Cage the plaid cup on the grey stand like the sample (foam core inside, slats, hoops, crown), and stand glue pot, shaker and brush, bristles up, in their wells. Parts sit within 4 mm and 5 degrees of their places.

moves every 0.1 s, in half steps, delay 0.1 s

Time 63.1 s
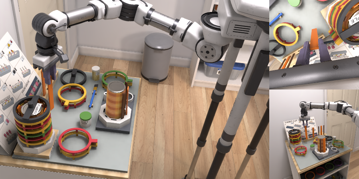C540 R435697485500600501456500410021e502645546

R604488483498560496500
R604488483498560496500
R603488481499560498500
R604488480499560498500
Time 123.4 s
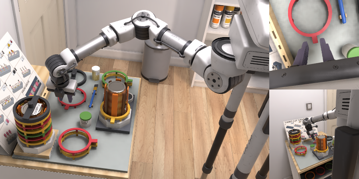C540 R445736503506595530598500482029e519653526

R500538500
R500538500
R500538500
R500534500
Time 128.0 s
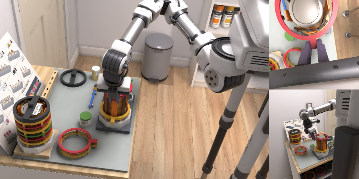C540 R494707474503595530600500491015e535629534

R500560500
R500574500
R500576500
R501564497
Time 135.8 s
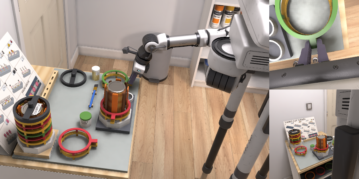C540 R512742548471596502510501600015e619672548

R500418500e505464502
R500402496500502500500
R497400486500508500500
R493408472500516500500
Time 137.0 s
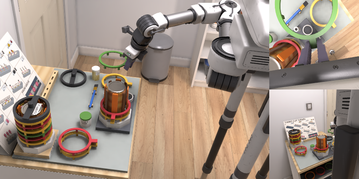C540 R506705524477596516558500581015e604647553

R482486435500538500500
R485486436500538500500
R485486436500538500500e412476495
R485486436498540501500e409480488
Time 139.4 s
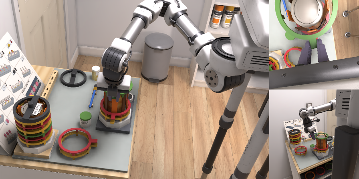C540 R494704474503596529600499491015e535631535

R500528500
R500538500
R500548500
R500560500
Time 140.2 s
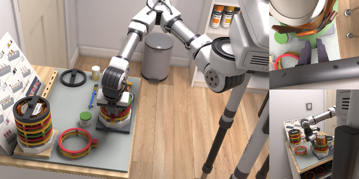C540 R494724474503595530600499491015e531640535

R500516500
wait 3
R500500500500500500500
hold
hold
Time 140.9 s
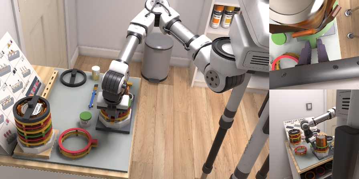C540 R495726474503595530600499491015e530642534

hold
R500500500500500500511
hold
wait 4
R499496498
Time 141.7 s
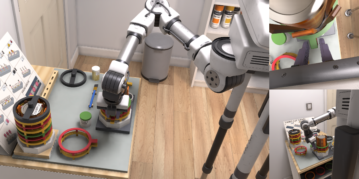C540 R495726474503595530600499491026e530642534

R498480487
R498458479
R499430480
R500414491498498501500
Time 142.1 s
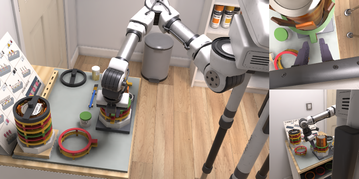C540 R494720471503595530600500491026e529640533

R504412516498490501500
R509426540500478500503
R514452558502468499500
R514476567502464499500
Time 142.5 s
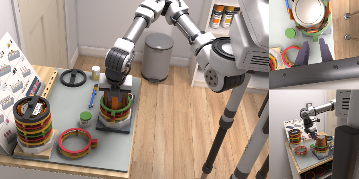C540 R495703476499596529600500502026e537630536

R513490570500462500500
R515496569500462500500e587520548
R515500569500462500500
R514504567500462500500
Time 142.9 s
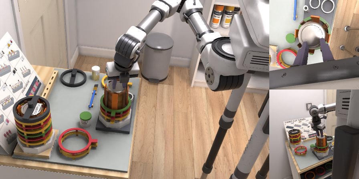C540 R498701490491596528595500530029e555631545

R514504567502462499500
R514502567502462499500
R514502567500462500500
R515504569500462500500
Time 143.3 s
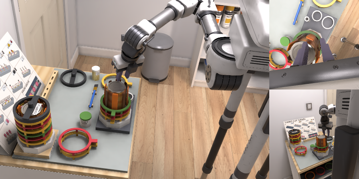C540 R501701505484596524583500555029e574636552

R517504568500462500500
R516502566500462500500
R516502566500462500500
R514504567503460501500
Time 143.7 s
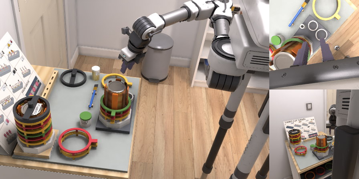C540 R505702519478596518565500576029e594642553

R514504567503460501500
R516506566500462500500
R516508566500462500500
R516514566500462500500
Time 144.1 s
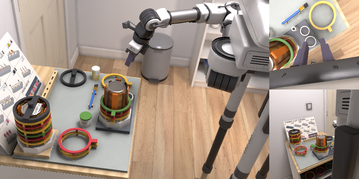C540 R508703533474596511541501591029e610649551

R516526566502462499500
R516544562502464499500
R512568546500474500500
R507586528500484500500
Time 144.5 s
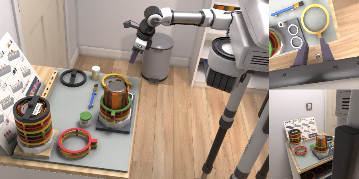C540 R511709545472596504518501598029e618656549

R504590512
R501586502
R499570498
R500552500
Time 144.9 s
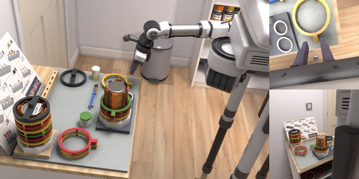C540 R512729548472596502510501599029e620666549

R500526500
hold
R500500500
hold
R500502500
R500514500
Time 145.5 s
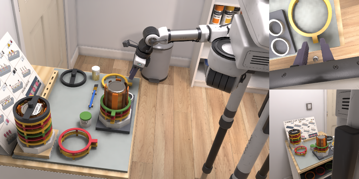C540 R512734548472596502510501599029e619669548

R500526500
R500534500
R500538500
R500538500500498500500
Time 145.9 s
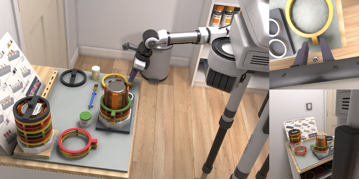C540 R512739548472596502510501599029e619672548

R500538500
R500534500
R501528502500500500471
R500516500
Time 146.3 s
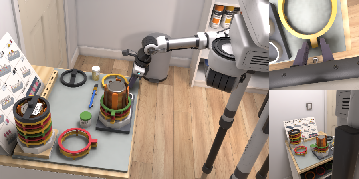C540 R512747548472596502509501600029e619676548

hold
R500500500
hold
hold
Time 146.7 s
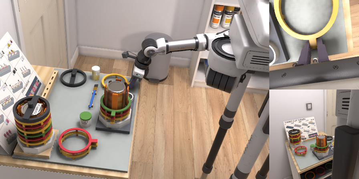C540 R512749548472596502509501600015e619677548

R500494500
R500474500
R500450500e505480502
R500424500e508468503
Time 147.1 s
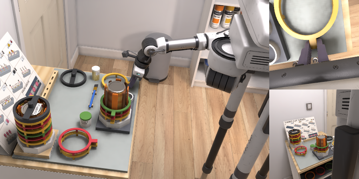C540 R512747548472596502510501600015e619675548

R500406500
R499398498500502500500
R497400490500506500500
R492406471500518500500
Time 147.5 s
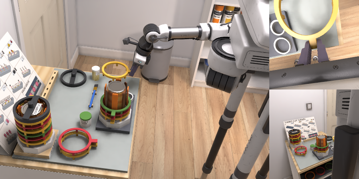C540 R512728548472596502510501599015e620666548

R487416448500530500500
R481432427500544500500
R477450411500554500500
R474464401500558500500
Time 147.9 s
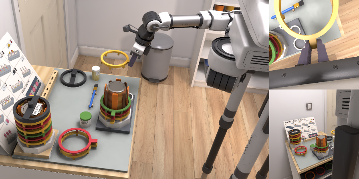C540 R509710539473596509531500595015e615655550

R475474398498562501500e394458516
R475476398498562501500e378462511
R475478398498562501500
R475478398497562499500
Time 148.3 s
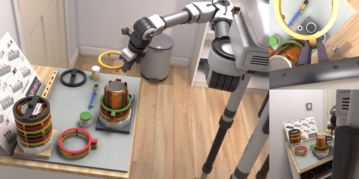C540 R504703517479596520569500572015e593645554

R477478397499564498500
R476476396500564500500
R476480396500562500500
R477486397498562501500
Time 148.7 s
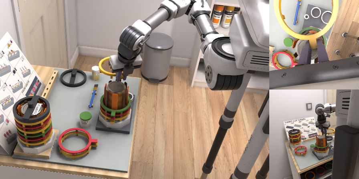C540 R499698495491596528594499534015e562635549

R480496404498556501500
R484514429500542500500e418500454
R490524458500526500500e450510472
R495518482
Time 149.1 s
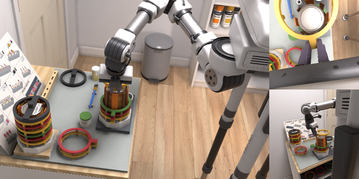C540 R495697477501596529600499498015e539630537

hold
hold
hold
R501510502
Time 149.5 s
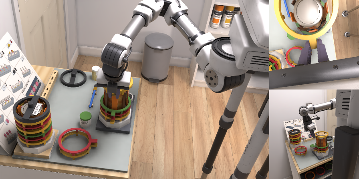C540 R494700474504596529600499491015e536631535

R501518502
R501524502
R500526500
R500526500
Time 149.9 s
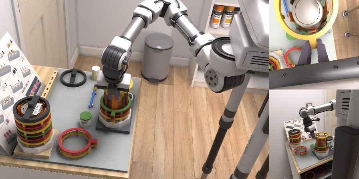C540 R494703474504596529600499491015e536633536

R500528500
R500542500
R500554500
R500554500
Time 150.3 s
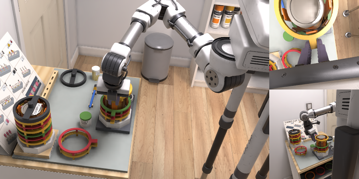C540 R494709474504596529600499491015e534636536

R500544500
R500530500
R500520500
R500510500
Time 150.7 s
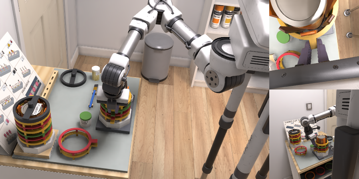C540 R494720474504596529600499491015e532640536

hold
hold
R500500500500500500500
hold
hold
hold
R500500500500500500511
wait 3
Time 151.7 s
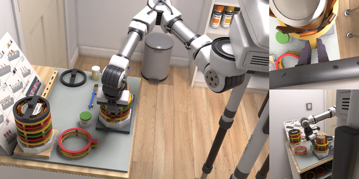C540 R494721474503595530600499491015e532641535

hold
hold
R500494496
R499478485
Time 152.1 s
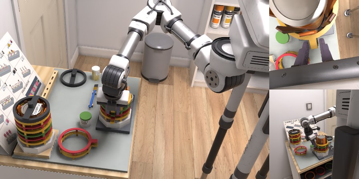C540 R494721474503595530600499491026e532641535

R495464478498496501500
R493462477496488500500
R489472479493472499500
R483490480488452499500
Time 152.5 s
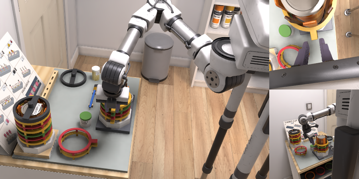C540 R493714470501596528600499497026e531638534

R477504478486438498503
R477512476485432497500
R477514476484432495500
R478514475485432492500
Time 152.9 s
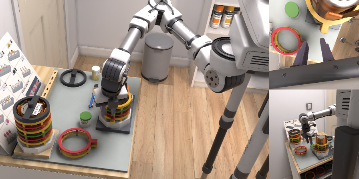C540 R489715465494599516591499542029e532641536

R478512475487432491500
R481514476487432488500
R482516478489432488500
R482518478491430487500
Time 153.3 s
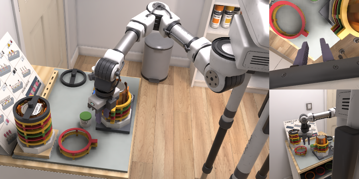C540 R484718460497600503560499580029e531648537

R482520478493430486500e473532482
R483524480496432484500e469532478
R485530483497438486500
R489538488499452489500
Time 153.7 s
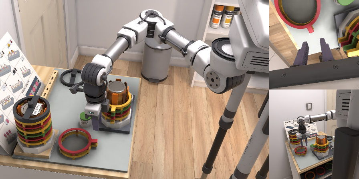C540 R481723455508600499514499599029e525654533

R492538493501468493500
R496522497501484497500
hold
hold
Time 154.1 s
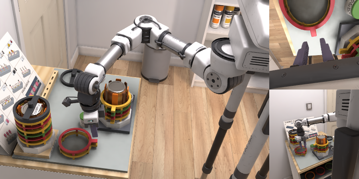C540 R479729454513599502493499600029e521658529

hold
R499520498500504500500
R500540500500508500500
R500550500500508500500
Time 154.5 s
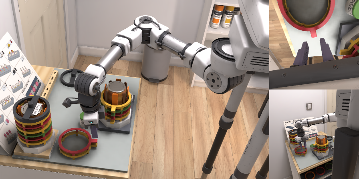C540 R479732454513599501495499600029e521659529

R500548500
R500544500
R500538500500500500471
R500524500
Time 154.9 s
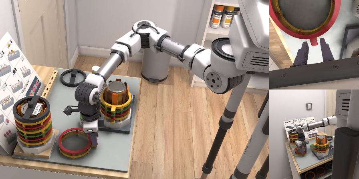C540 R480740454513599501498499600029e520664528

hold
hold
hold
hold
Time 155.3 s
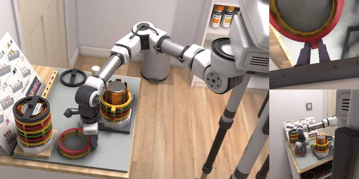C540 R480744454513599501498499600015e520665528

R500496500
R500478500
R500456500
R500432500
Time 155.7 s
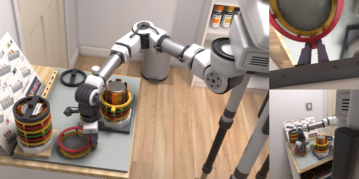C540 R480740454513599501498499600015e520665528

R500412500
R501402502500502500500e508458507
R502404504500506500500
R509408509499522498500
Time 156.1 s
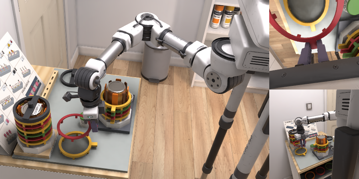C540 R479722454513599501499499600015e522656529

R514414515499542498500
R519430524500560500500
R521450528500568500500
R523464527499570498500
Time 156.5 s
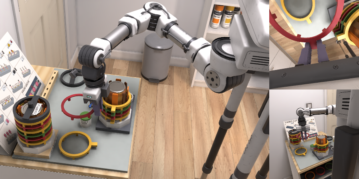C540 R482705458512599496533500594015e527646533

R523474527499572498500
R523480528500572500500
R522482529500572500500
R522484529499572498500e549480522
